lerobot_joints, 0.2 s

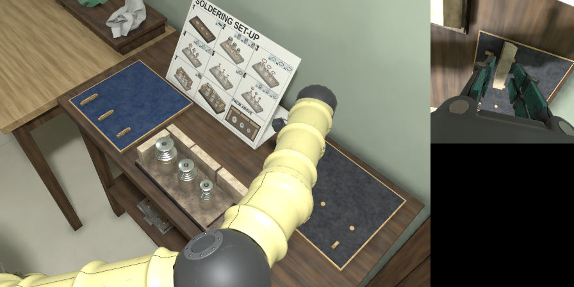R joints 138 48 25 86 -56 -70 -64, 787 -511 124, 0 1 -100, 98 -20 0, 36. Torso joints 505. Camera 199 -687 977, 49 36 -79, 60 -80 0
{"j1.pos": 138.2, "j2.pos": 47.7, "j3.pos": 24.8, "j4.pos": 86.2, "j5.pos": -55.7, "j6.pos": -70.2, "j7.pos": -64.4, "grip.pos": 32, "t1.pos": 504.7}

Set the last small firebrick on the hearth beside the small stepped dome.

{"j1.pos": 137.7, "j2.pos": 47.8, "j3.pos": 24.8, "j4.pos": 86.1, "j5.pos": -56.2, "j6.pos": -69.6, "j7.pos": -64.4, "grip.pos": 32, "t1.pos": 504.5}
